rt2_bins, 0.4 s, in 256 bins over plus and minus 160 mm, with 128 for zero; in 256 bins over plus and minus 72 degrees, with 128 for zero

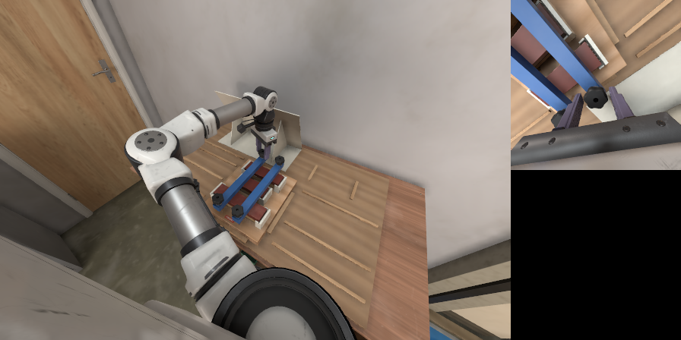R 770 170 132, 1 0 -100, 65 76 0, 48. Base. Camera 246 26 590, 66 22 -72, 32 -95 0

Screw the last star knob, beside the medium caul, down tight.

0 128 128 128 128 128 129 190 128 128 128
